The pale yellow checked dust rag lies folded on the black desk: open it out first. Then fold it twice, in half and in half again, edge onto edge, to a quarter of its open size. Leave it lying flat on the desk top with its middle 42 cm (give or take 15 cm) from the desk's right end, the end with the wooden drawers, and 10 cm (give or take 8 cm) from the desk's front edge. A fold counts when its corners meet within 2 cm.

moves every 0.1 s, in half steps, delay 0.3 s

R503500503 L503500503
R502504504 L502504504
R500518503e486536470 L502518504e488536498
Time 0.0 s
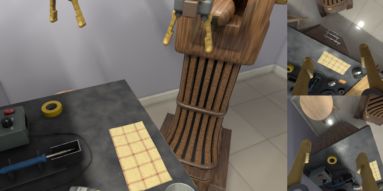C538 R436571439500600500593500464100e487473482 L530568390500600500593500464100e607510390

R502536504e487554471 L502536504e488554498
R502550504e487568471 L502552504e488568498
R500552503e487570471 L500554503e488570498
R500546503e490568471 L500548503e488568498
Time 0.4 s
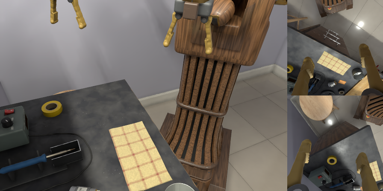C538 R436573439500600500593500464100e487474481 L530570390500600500593500464100e607511390

R500532503e490554471 L500532503e488554498
hold
hold
hold
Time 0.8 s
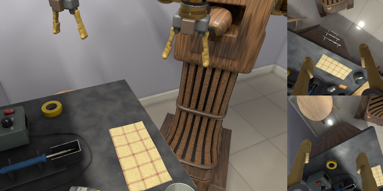C538 R436583439500600500593500464100e486483481 L530579390500600500593500464100e607520390

hold
hold
Re479518485
R502498504e461522510
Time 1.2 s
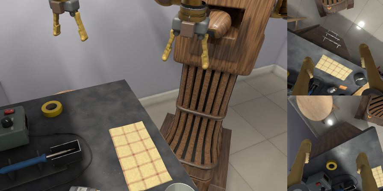C538 R436584439500600500593500464100e487486481 L530580390500600500593500464100e606523390

R502498504e444528531
Re434536540 L502498504
Re430542541
Re429550540
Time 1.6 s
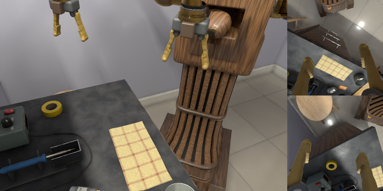C538 R436584438500600500593500464100e485486484 L530580390500600500593500464100e606523390

Re429558537
Re428566534
Re430570529
R504500498500502500500e439566512 L502498501500498500500
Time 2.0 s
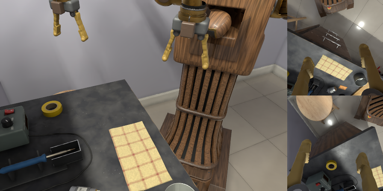C538 R436584439501600500593500464100e475491496 L530580390500600500593500464100e607523390

R515504484499506502500e458546482 L501502498503492503500
R529510464497512503500 L503506493505482507500
R546518437496520505500 L506510487508472509500
R560522417495526506500 L507510482510464510500
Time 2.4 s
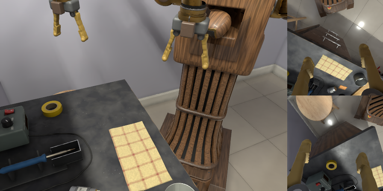C538 R436584438501600500593499464100e465501507 L530580390500600500594500465100e607523390

R570526405492530507500 L505512481511460512500
R571528400492532507500e528492363 L504514480513458513500
R575530398492532507500e534500360 L504514480513458513500
R573530397492532507500 L504514480513458513500
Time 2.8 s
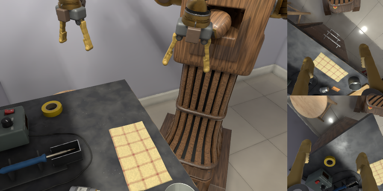C538 R444587426497600498588502452100e465501500 L531582387495600505598506482100e610524388

R573530397492530507500 L504512480513458513500
R573530397491530505500 L504512480513458513500
R575530398491532505500 L505512478513458513500
R574530396492532507500 L504514480513458513500
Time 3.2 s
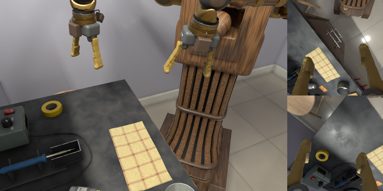C538 R456592408492600495577503436100e472497481 L531585383485598510599514508100e615527385

R574528396491532508500 L505514478511458514500
R574528396491530508500e568560378 L505512478511458514500
R575530398491530508500 L504512480513458513500
R573530400492530507500 L502512478513458513500
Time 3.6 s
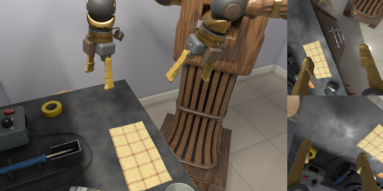C538 R468598390487599494563503422100e483498461 L531587379474596512592520534100e621529383

R572530401492530507500 L503514477513458513500
R568532406492526504500 L505512478513458513500
R561538418492520504500 L505512478513458513500
R553544432495514503500 L504512480513460513500
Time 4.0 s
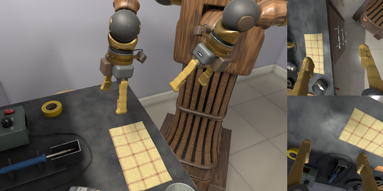C538 R482604369481598493544502410100e500507440 L532590374462592511576524561100e628532381

R545550444 L503512477513460513500
R541550453 L504510480511462512500
R533546462 L503508484508468509500
R526536472 L503506490505476507500
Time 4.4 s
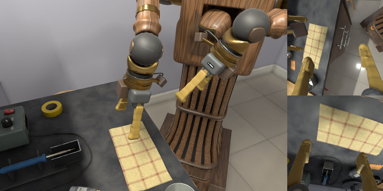C538 R491610357478597493535501406100e507516431 L532592370454588508559523578100e632534380

R514520486
R507508498
hold
L502498504500500500500
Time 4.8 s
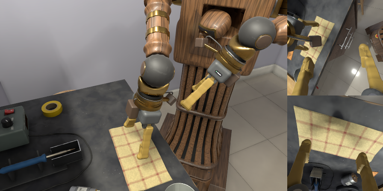C538 R496619349478597493535501406100e512529425 L533594367448585504542522588100e636534380

hold
hold
hold
R501496508 L501498506
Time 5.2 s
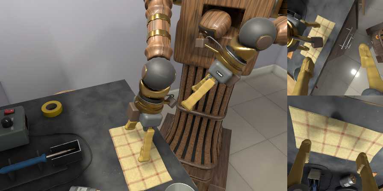C538 R496619349478597492535500406100e513531424 L533594366448585503541522588100e636534380

R501494508 L502498507
hold
hold
hold
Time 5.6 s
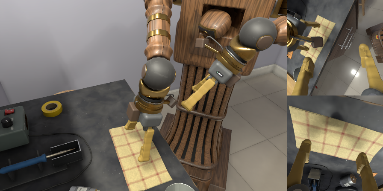C538 R496619349478597492535500406100e513530424 L533594367448585503541522589100e636534379

R502502507501502496500
R502506507502502491500
R504510508502502491500
R504514508502502494500
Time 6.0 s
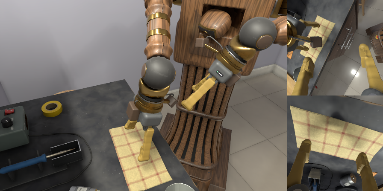C538 R496619349478597492535500406100e512530425 L533594367448585503541522589100e637534380

R504514508
R502514507
R502508507
hold
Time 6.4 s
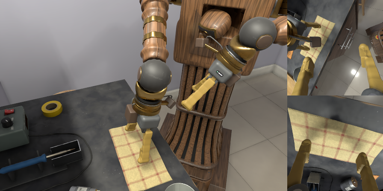C538 R496621349482598494533500406100e511532424 L533594367448585503541522589100e637534380

hold
hold
R502500507
R502502507
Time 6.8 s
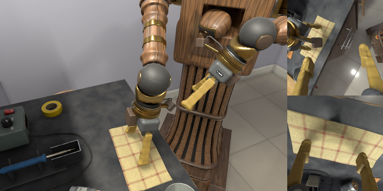C538 R496623349483598494533500406100e511534424 L533594367448585503541522589100e637534380

hold
R501500508
hold
hold
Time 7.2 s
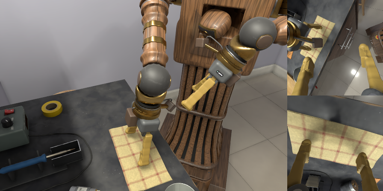C538 R496623349482598494533500406100e511535424 L533594367448585503541522589100e637534380

hold
R504500508
R504502508
hold
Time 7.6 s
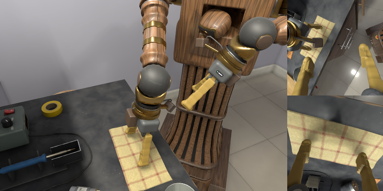C538 R496624349482598494533500406100e511535423 L533594367448585503541522589100e637534380

hold
R501498508
hold
hold
